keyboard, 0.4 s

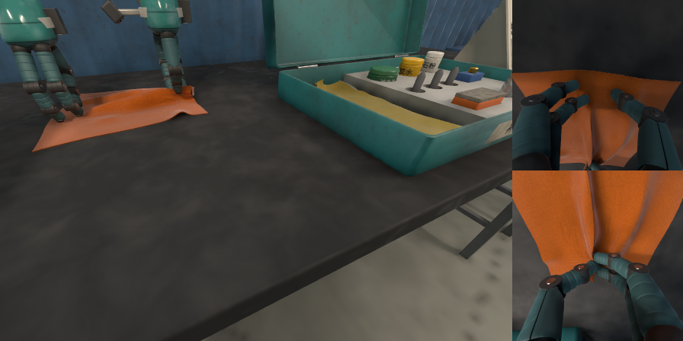R -155 122 433, -1 100 0, -39 -1 92, 0, tips 0 -7 141, 12 3 144, -12 4 145. L -322 134 366, 1 100 -1, -38 1 92, 37, tips 0 28 147, 12 -34 147, -12 -19 147. Base. Head -26 37. Camera 151, 0 61 80, 100 0 0

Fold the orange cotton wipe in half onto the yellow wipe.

L> x13 thumb 0 -4 -1 index 0 -1 0 middle 0 6 0
